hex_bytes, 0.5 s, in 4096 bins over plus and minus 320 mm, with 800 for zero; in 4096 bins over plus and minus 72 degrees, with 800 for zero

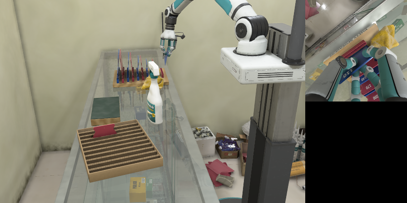R 78 527 1970, -13 98 -16, -99 -15 -8, 0, tips 0 -8 146, 32 -8 148, 5 6 143, -6 6 143, -23 -9 145. Base. Camera 696, -1 40 92, 100 2 0

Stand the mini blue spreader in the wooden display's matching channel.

7F3800807801803801FFF80080080080080080080080080080080080080080080080A724800
